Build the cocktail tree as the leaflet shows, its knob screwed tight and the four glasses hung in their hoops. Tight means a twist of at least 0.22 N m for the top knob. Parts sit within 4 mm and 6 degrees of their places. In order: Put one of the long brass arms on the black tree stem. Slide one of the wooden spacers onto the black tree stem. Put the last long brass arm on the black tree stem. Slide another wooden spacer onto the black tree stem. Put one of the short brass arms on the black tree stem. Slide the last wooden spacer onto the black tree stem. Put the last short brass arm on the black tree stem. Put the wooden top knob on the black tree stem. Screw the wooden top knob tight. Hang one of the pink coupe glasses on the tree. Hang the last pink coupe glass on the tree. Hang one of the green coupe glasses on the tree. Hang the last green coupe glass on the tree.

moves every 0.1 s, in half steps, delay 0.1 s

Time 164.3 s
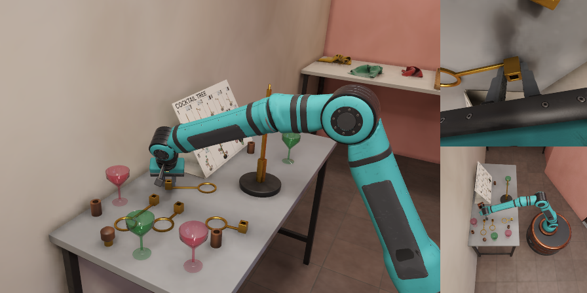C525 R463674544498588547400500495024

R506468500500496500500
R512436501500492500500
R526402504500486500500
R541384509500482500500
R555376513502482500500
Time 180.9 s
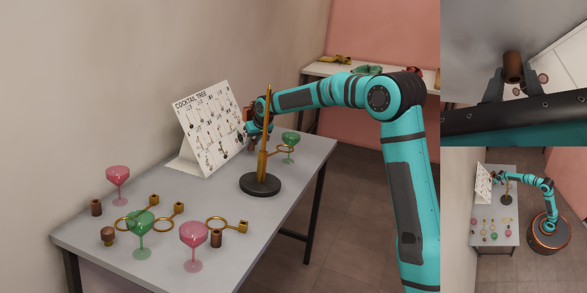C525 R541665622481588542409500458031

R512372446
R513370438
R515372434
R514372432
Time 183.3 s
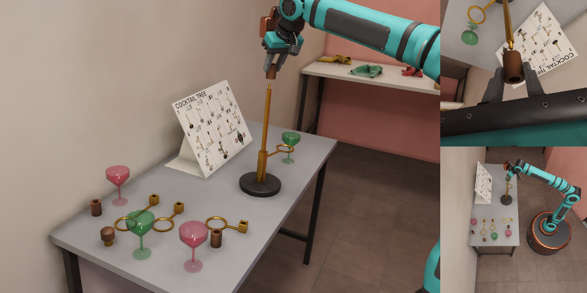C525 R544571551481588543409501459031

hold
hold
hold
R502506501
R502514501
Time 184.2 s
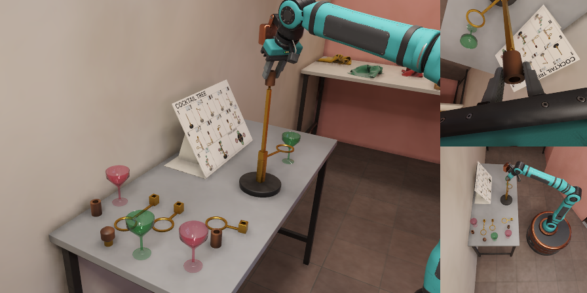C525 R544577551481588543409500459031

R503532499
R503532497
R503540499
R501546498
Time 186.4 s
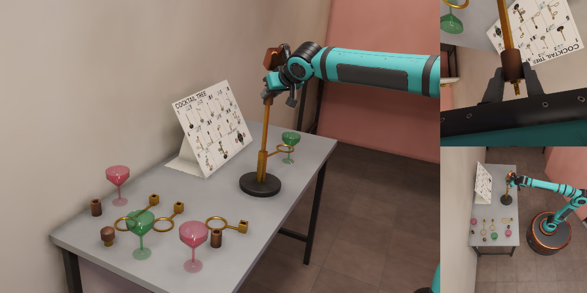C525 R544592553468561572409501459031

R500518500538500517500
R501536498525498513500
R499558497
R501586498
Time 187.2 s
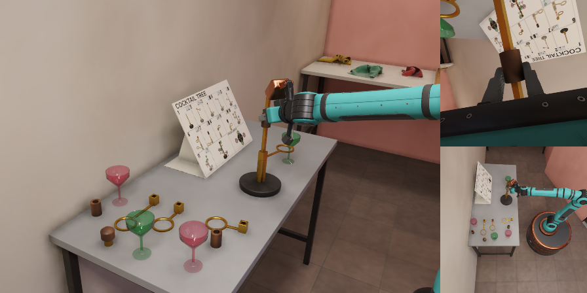C525 R543614553463543582409500459031

R501622498
R502594496
R501560498
R503528499
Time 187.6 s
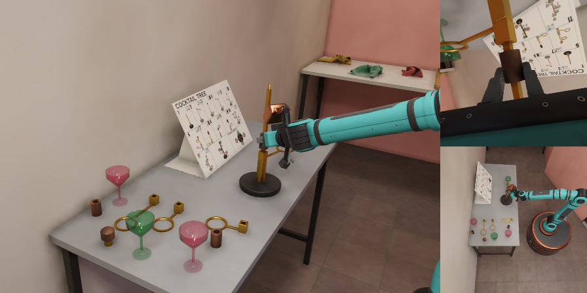C525 R543633553463543582409500459031

hold
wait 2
R501502498
hold
R501502498500500500527
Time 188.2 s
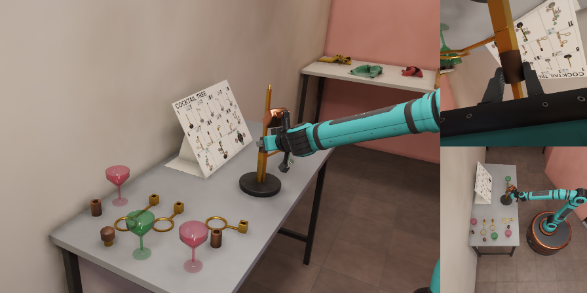C525 R543635553463543582409500459031

hold
hold
hold
R503496499
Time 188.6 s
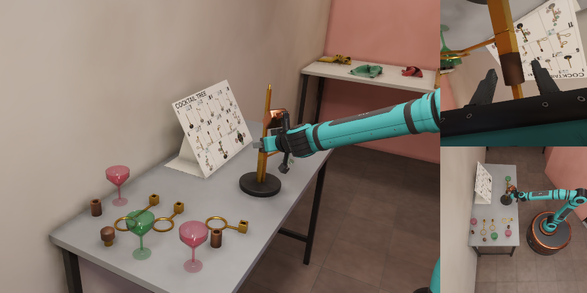C525 R543635553463543582409500459058

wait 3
R511484476
R518474451498500499500
R517466429496498498500
R504468423493496497500
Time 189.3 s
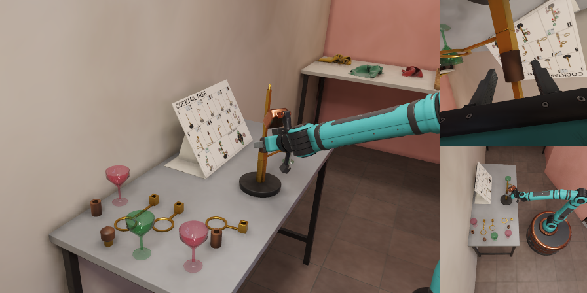C525 R544634550463543582409500459058

R471480428487490494500
R436494433481486489500
R405508439476482486500
R386518447474478485500
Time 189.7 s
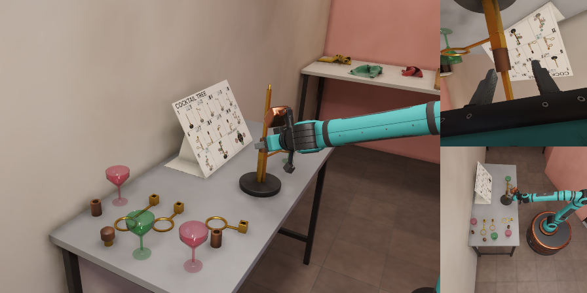C525 R542630538461549578411500455058

R376526452472476485500
R372532454472474484500
R372536456473472483500
R372540458475470483500
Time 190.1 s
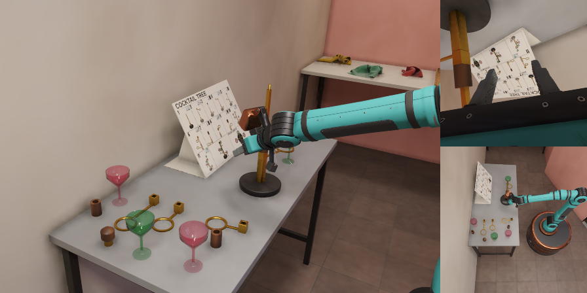C525 R522634530458563565417501445058

R373544460477470484500
R374546462478470483500
R375548464480470483500
R376548466482472484500
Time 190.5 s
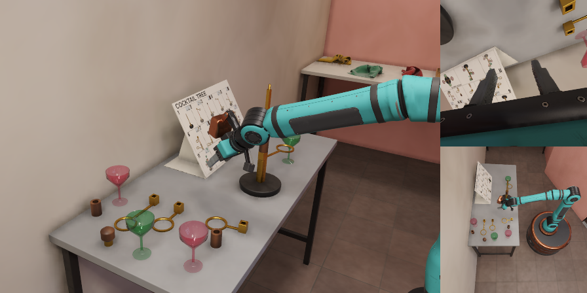C525 R502641523456575549427501432058

R376548468486476486500
R377546469488480487500
R380544471490484488500
R386542474491484489500
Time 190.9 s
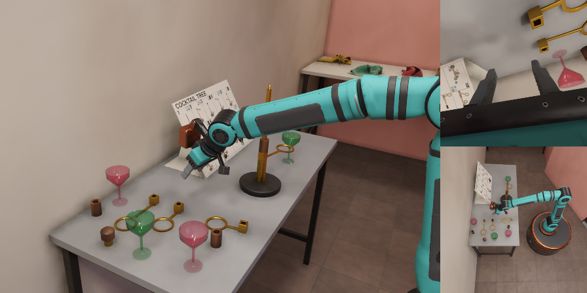C525 R481649518457583535437501422058

R401542480493482491500
R420542487491482492500
R443540496494484495500
R462536501495488496500
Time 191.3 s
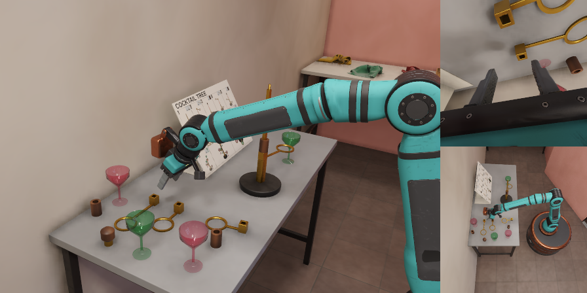C525 R464656515460587528445501417058

R481524503499492498500
hold
hold
hold
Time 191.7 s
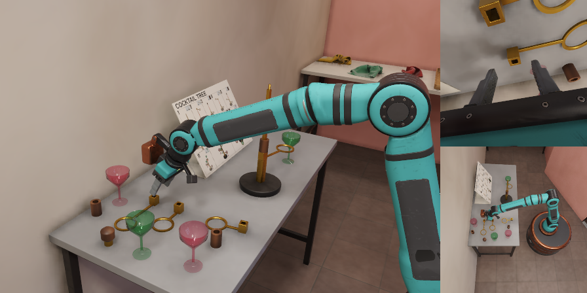C525 R459662515460589524449501414058

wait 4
R503496501
hold
hold
R496516505
R486534508499498503500
R479552512
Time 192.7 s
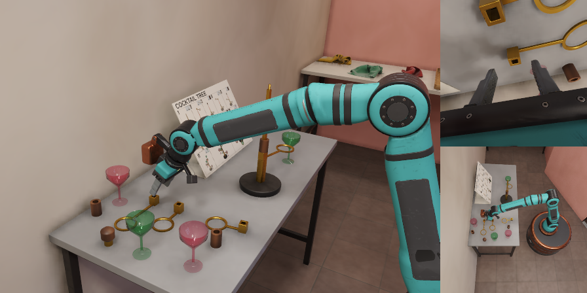C525 R459662515460588524450501414058

R476556514
R480546514
R485534511
R492518507
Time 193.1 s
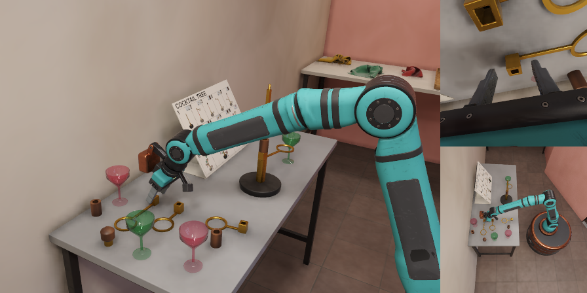C525 R455671517459588523450500413058

hold
R500500500
hold
hold
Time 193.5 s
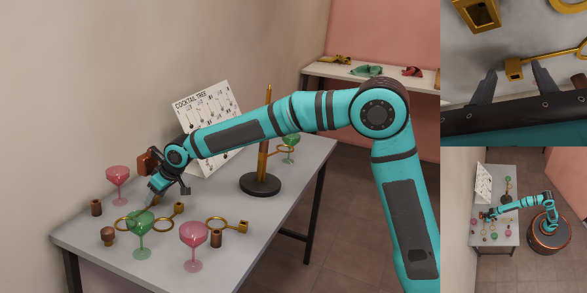C525 R453674518459588523450500413058

R502498499500500500495
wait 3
R503496501
hold
R503496501500500500495
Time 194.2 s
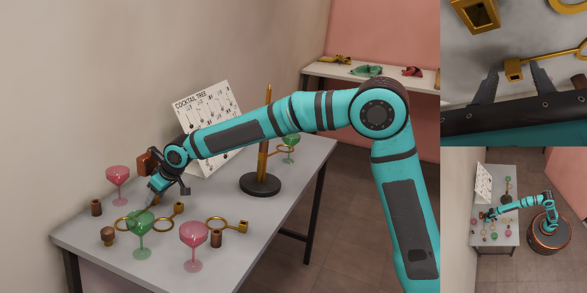C525 R453674518459588523450500413053

hold
R502496499500500500495
hold
R502498499500500500495
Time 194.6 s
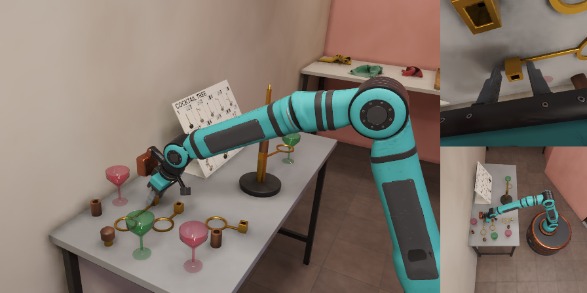C525 R453674518459588523450500413043

hold
R503498501500500500495
R503496501
R503496501500500500495
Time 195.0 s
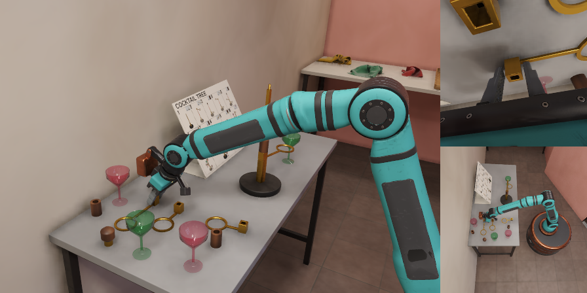C525 R453674518459588523450500413033

hold
R502496499500500500495
hold
R502496499501500502495
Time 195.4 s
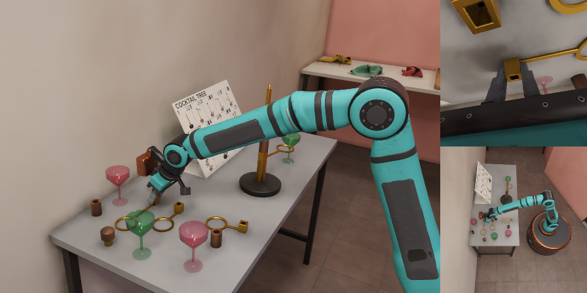C525 R453674518459588523450500413024

hold
hold
hold
R508466502500504500500
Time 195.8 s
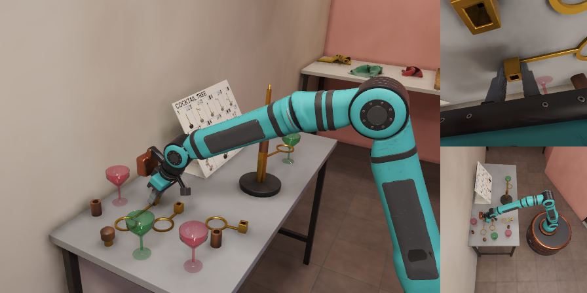C525 R453674518459588523450500413024

R517436506500506500500
R538404513498508501500
R559388521498508501500
R574382525498508501500
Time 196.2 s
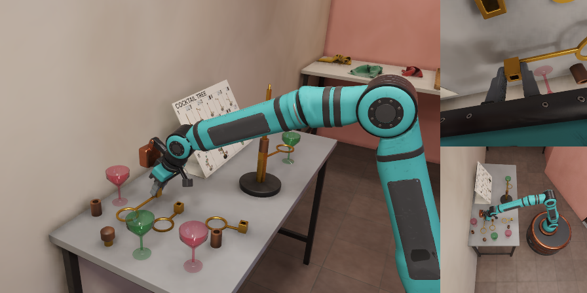C525 R457664519460588525448500415024

R581380528500506500500
R583382530
R584384531500504500500
R585384531
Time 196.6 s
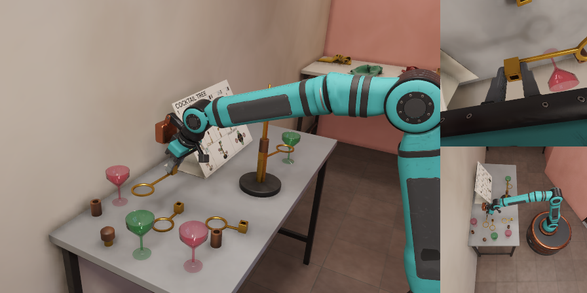C525 R469645524461588526445500416024

R587384531500504500500
R588386530
R588386530500504500500
R586384531500504500500
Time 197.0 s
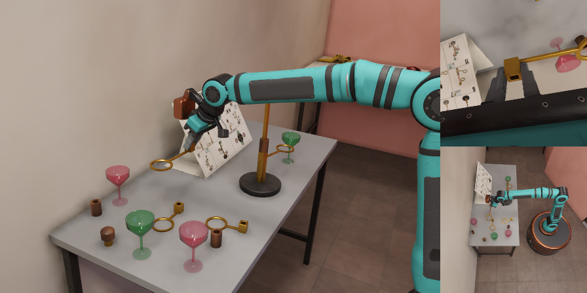C525 R483627529461588526444500417024

R586384531500506500500
R585384531500506500500
R586384532500508500500
R587386531500510500500
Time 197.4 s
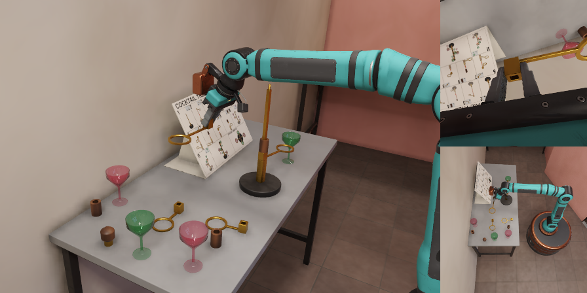C525 R497609534462588527441500419024

R588386532500510500500
R592390533500510500500
R598396535500510500500
R604402537500510500500
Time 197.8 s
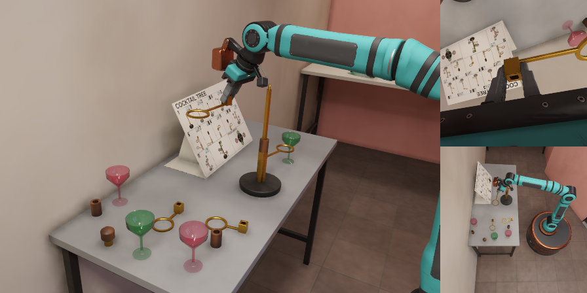C525 R511591540463588529437499422024

R609410538500508500500
R612422539500506500500
R614432537502506499500
R604450534503506500500
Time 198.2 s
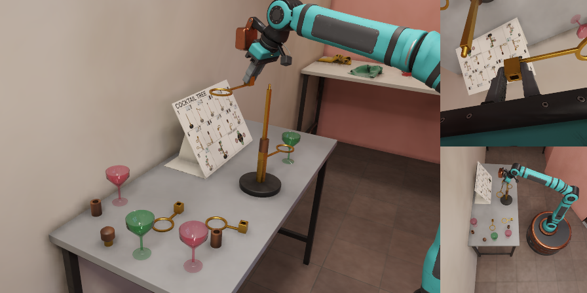C525 R529577546464588530434499425024

R589468528501508499500
R563496519500508500500
R538516512500508500500
R518520505
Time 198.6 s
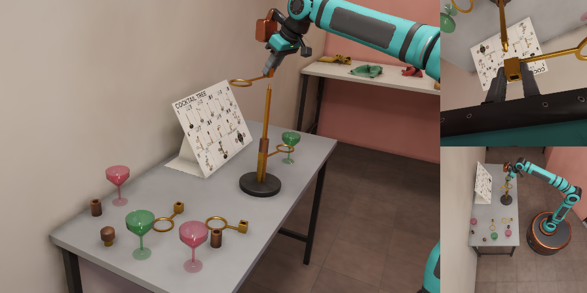C525 R542573551466588532431500428024

hold
R504504499
hold
R501498499
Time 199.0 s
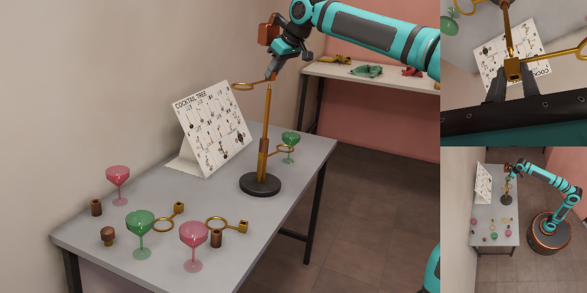C525 R544575551467588533430500429024

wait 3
R500496497
hold
hold
R501504496
R503512494497498500500
R503522494
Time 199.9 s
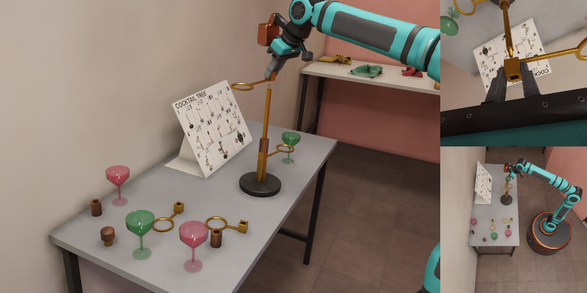C525 R544576551467588533430500429024

R503530497
R501534499
R501534499
R501530499
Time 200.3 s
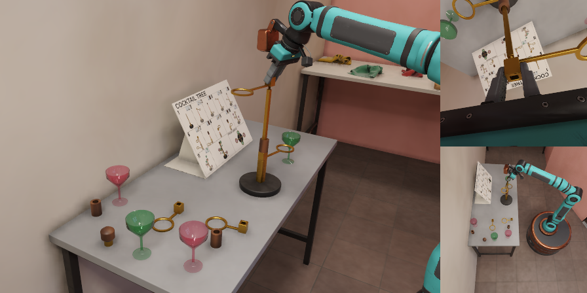C525 R544581551467589532430499428024

R503530497
R501534499
R501538496
R501528496
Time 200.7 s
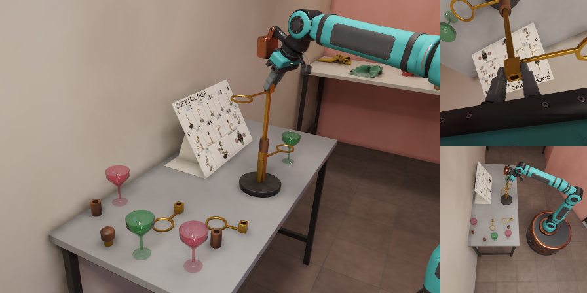C525 R544586551466588533430500428024

hold
hold
hold
hold
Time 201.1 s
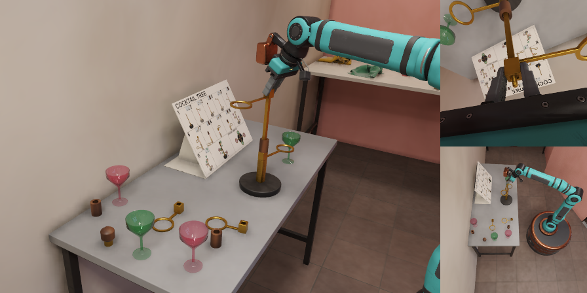C525 R544590551466588532430500428024

R500498497510500510508
R499498499521500521500
R499500499529500530500
R497502500531500534500
R497508500531500534500
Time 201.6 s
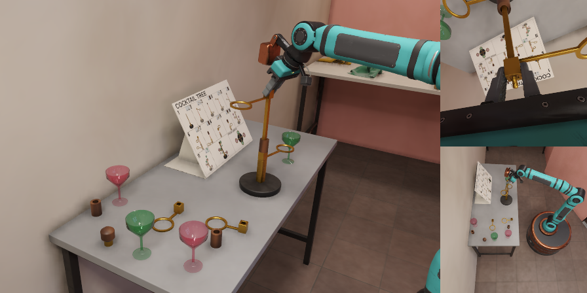C525 R543590552459582540430500429024

R497508500531500534500
R497510500532500533500
R496510499534500534500
R496514499534500534500
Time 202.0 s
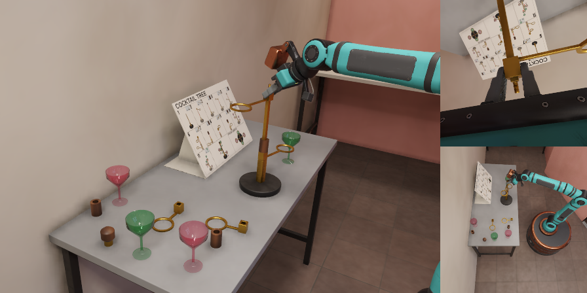C525 R543592552445565553430499429024

R499518499531500534500
R500536497
R500556497510500510500
R500574497
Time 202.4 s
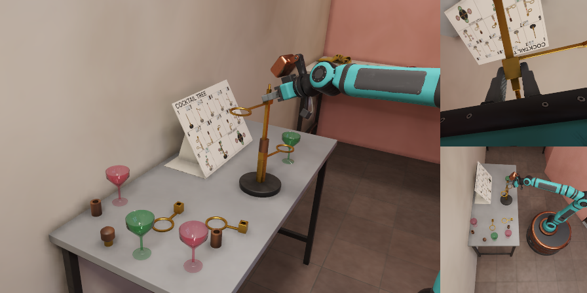C525 R543595552436545562430499428024

R500586497
R500592497
R500594497
R500592497
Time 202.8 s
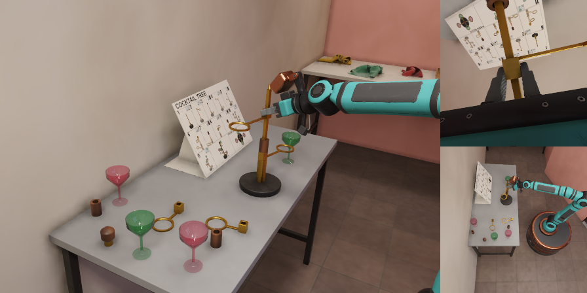C525 R543608552436543563430500429024

R500590497
R500572497
R501550496
R500526497
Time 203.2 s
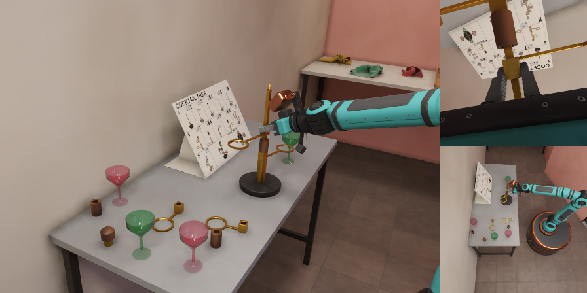C525 R543623552436543563430500429024

hold
hold
hold
hold
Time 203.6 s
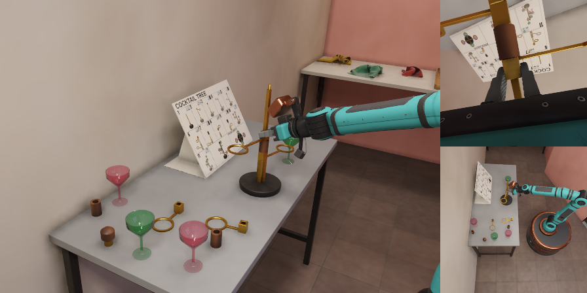C525 R543626552436543563430500429024

R500502497500500500538
hold
hold
R501498499
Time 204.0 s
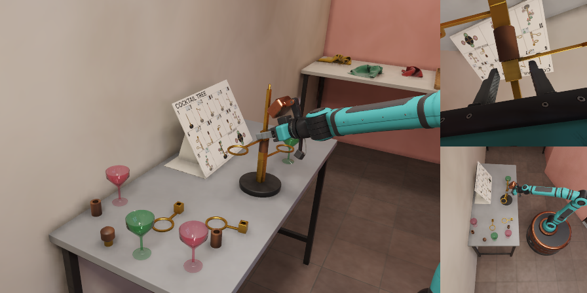C525 R542626552436543563430500429060

hold
hold
R517486478499492499500
R529478455496486496500
R530476424492476491500
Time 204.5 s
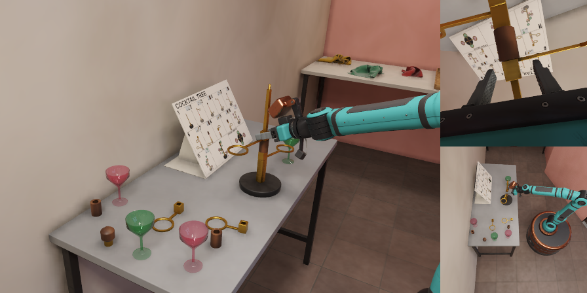C525 R543626551434544562431500427062

R518484405488470487500
R501498385485468479500
R488508372482470474500
R477518364482472471500
